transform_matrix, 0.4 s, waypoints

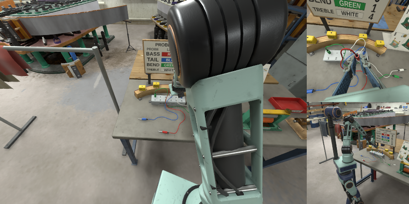R 573 212 193, 66 8 -75, 45 -84 30, 14. Base. Camera -7 163 711, 62 24 -74, 35 -94 0
matrix: 0.607 0.445 0.658 0.573 0.534 -0.842 0.077 0.212 0.588 0.305 -0.749 0.193; gripper: 0.014
base: 0.000 0.000 0.000

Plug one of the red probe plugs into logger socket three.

matrix: 0.654 0.376 0.656 0.590 0.304 -0.925 0.227 0.295 0.692 0.051 -0.720 0.168; gripper: 0.000
